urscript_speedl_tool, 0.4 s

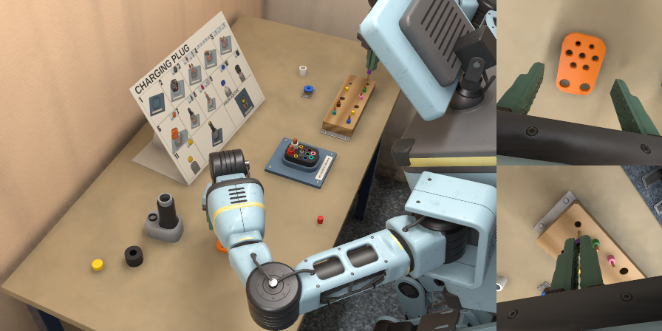R 373 985 1394, 1 100 0, 58 0 -81, 5. L -43 1045 821, 0 100 1, -96 0 26, 76. Base. Camera 1091, 0 71 70, 100 0 0

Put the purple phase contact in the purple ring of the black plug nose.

speedl(in_tool([-0.190, 0.064, -0.074, 0.00, 0.00, 0.00]), a=5) # right
rq_move(255) # right
speedl(in_tool([0.000, 0.000, 0.000, 0.00, 0.00, 0.00]), a=5) # left
rq_move(80) # left
set_base([0.000, 0.000, 0.000])
